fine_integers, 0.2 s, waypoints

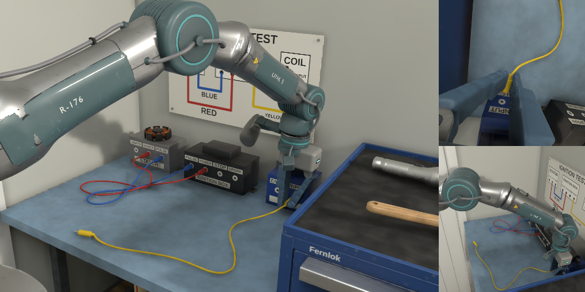R 745 -104 849, -1 7 -100, -5 100 7, 9. Base. Camera -113 -529 1351, 76 54 -36, 59 -81 3
74493,-10438,84889,837,-31348,-1030,865,0,0,0

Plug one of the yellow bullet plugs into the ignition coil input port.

74902,-10352,84825,841,-31344,-1032,661,-10,1,2
